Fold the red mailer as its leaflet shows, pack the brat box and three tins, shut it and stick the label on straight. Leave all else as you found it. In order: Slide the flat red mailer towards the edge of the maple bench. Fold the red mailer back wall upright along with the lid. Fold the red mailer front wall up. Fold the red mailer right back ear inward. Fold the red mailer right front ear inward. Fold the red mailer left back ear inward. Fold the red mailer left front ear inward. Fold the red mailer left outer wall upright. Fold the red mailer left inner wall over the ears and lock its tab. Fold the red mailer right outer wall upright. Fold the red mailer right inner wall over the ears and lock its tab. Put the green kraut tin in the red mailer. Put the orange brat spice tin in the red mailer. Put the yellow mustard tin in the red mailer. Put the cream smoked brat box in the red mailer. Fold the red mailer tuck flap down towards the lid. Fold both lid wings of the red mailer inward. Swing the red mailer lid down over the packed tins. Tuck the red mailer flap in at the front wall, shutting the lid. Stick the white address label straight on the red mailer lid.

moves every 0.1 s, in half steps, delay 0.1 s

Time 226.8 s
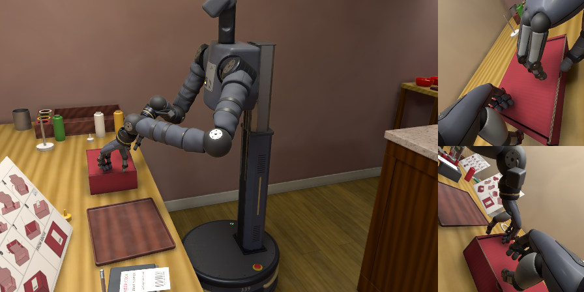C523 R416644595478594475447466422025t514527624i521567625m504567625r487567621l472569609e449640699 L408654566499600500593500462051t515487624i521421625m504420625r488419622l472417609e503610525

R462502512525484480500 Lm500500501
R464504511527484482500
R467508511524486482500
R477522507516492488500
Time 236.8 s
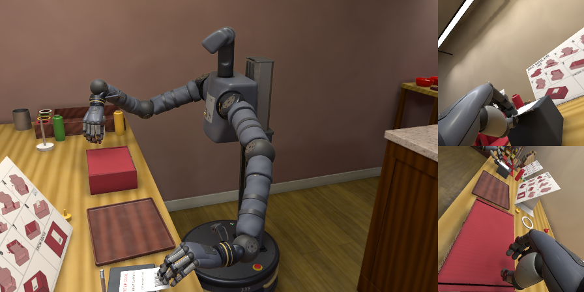C523 R380642610500600500500500400025t515527625i521567625m504567625r487567621l473570609e413633692 L473657425422551464541585533000t515460623i520447625m505443625r487443622l473448609e537614513

L483464496
L476446494m500503498r500503499
L476436497i500508497
L486424499m500502499
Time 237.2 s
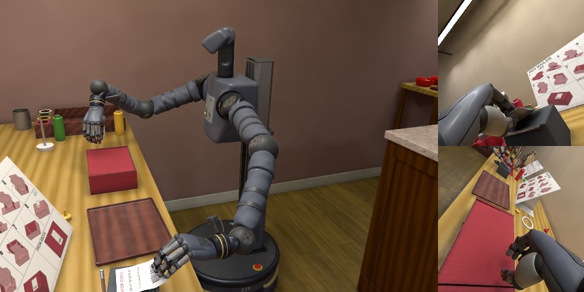C523 R380642610500600500500500400025t515527625i521567625m504567625r487567621l473570609e413633692 L469649424423552464541585534000t515458623i520447625m505446624r488447621l473448609e539610513

L496416504m500503499
L501412523
L500420545
L484446573499498501500e570464528
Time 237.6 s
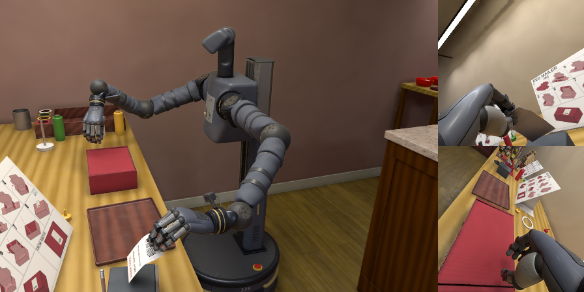C523 R380642610500600500500500400025t515527625i521567625m504567625r487567621l473570609e413633692 L467631427423552464541585534000t515458623i521447625m504445624r488447621l473448609e548602515

L466478594e562484528
L455498603500498500500
L454502605
L454502605500498500500
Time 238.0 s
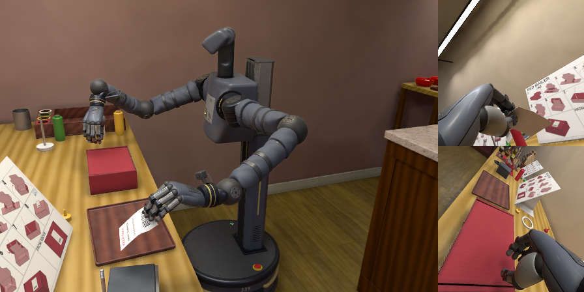C523 R380642610500600500500500400025t515527625i521567625m504567625r487567621l473570609e413633692 L460626447423552462540585535000t515458623i521447625m504445624r488447621l473448609e562597521

L454500605
L451500605
L452498603500498500500
L454498602
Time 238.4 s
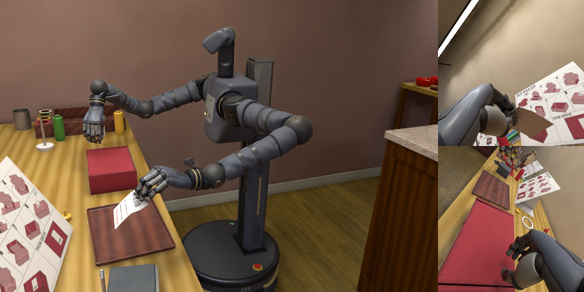C523 R380642610500600500500500400025t515527625i521567625m504567625r487567621l473570609e413633692 L450626470424551461539585535000t515458623i521447625m504445624r488447621l473448609e567598524

L454500602500498500500
L455502601500498500500
L455502601501496499500
L455498601
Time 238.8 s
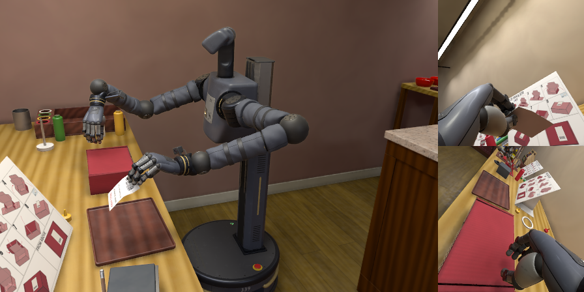C523 R380642610500600500500500400025t515527625i521567625m504567625r487567621l473570609e413633692 L441626492424551459538585536000t515458623i521447625m504445624r488447621l473448609e563596522

L454498602499498499500i499509496
L454500602
L454500602500498500500
L454498602
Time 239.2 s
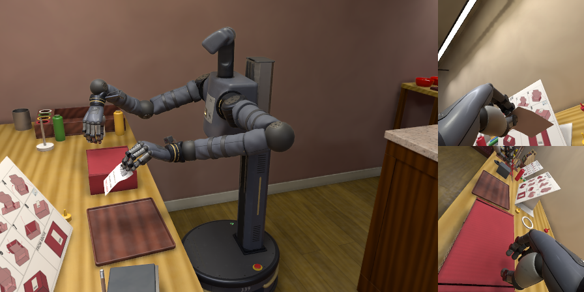C523 R380642610500600500500500400025t515527625i521567625m504567625r487567621l473570609e413633692 L431626514426552458538585537000t515458623i521448625m504445624r488447621l473448609e551601516

L454500602500498500500e389546478
L454500602500496500500
L454496602
L455500601500498500500
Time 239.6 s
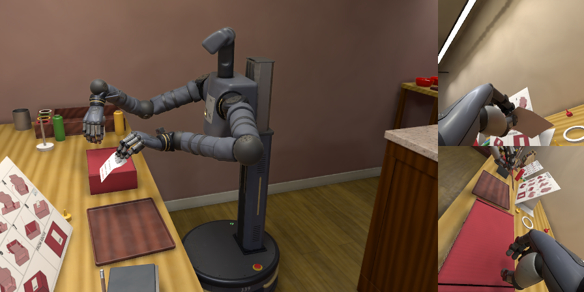C523 R380642610500600500500500400025t515527625i521567625m504567625r487567621l473570609e413633692 L421626536427552456537585538000t515458623i521448625m504445624r488447621l473448609e527611511

L455498601499496501500
L455498603t502490496m500504498
L454500605500498500500e371568563
L454500602500498500500e387586581
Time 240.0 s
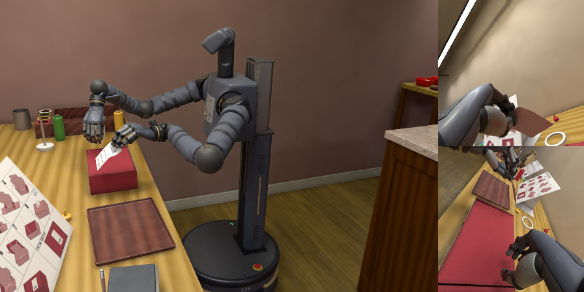C523 R380642610500600500500500400025t515527625i521567625m504567625r487567621l473570609e413633692 L411625559427551454536585538000t515458623i521448625m504446624r488447621l473448609e497621517

R500500500 L455500603500498500500e402592594
L455498603500498500500e413586606
L455500601e430580615
L462512593501498501500e453578613
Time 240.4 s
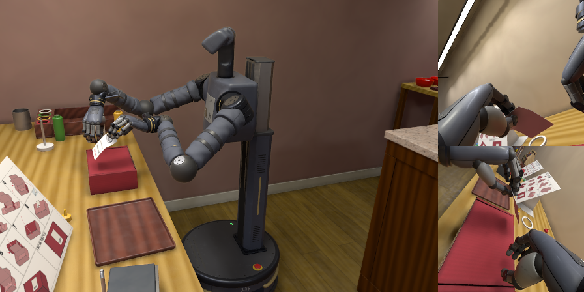C523 R380642610500600500500500400025t515527625i521567625m504567625r487567621l473570609e413633692 L401626581429552453536585539000t515458623i521448625m504446624r488447621l473448609e475640537

L471524579e479574604
L487540549499500501500e513572572
L504552520499500501500e541568541
L517558507e555564529
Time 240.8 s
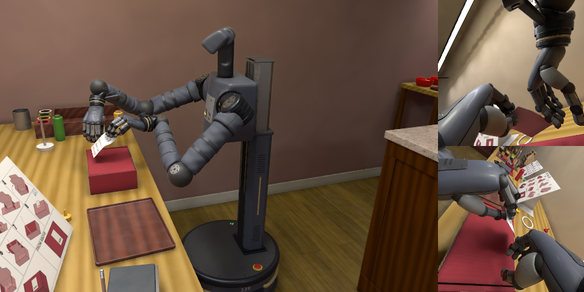C523 R380642610500600500500500400025t515527625i521567625m504567625r487567621l473570609e413633692 L396632595429552452535585540000t515458623i521448625m504446624r488447621l473448609e470656558

L521556506e561560526
L524554509e558552523
L525550510e546534513
L522548507
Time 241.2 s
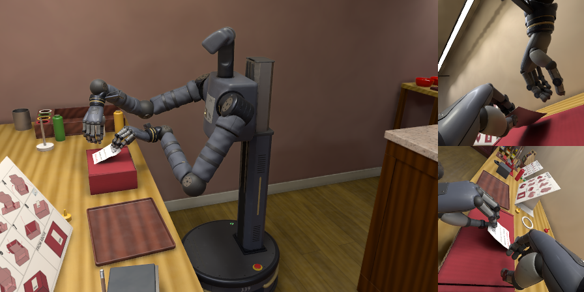C523 R380642610500600500500500400025t515527625i521567625m504567625r487567621l473570609e413633692 L401644596429552452535585540000t515458623i521448625m504446624r488447621l473448609e482669564

L515542505
L508526503t501491497i499509496
hold
hold
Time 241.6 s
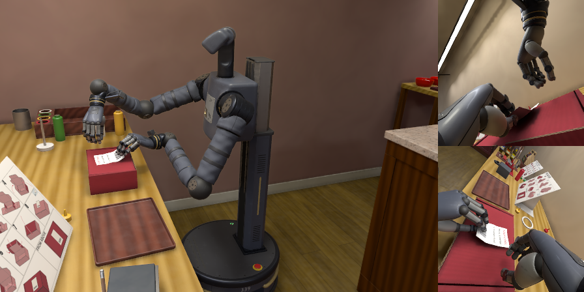C523 R380642610500600500500500400025t515527625i521567625m504567625r487567621l473570609e413633692 L404651597429551452535585540000t515458623i520448625m504446624r487446621l473448609e488672565

hold
L500500497496502498500t501490496m500502499
L499500499492506497500
L500500500490508495500
